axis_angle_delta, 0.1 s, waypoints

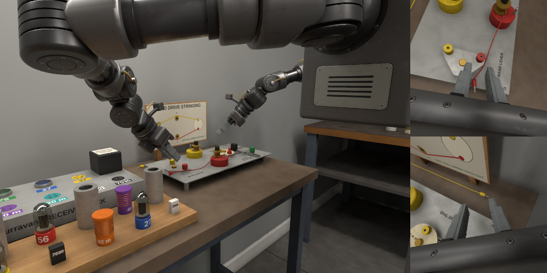R 652 -144 96, 56 43 -71, 61 -79 0, 35. L 508 217 88, 1 -68 -74, -100 -3 2, 24. Base. Camera -110 659 309, 71 -67 -21, -68 -73 0

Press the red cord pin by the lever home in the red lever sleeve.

right rotation: 0.76 -0.62 0.21 0.2
left position: 0.0 0.3 0.0; rotation: -0.59 -0.27 -0.76 3.9
base: 0.0 0.0 0.0
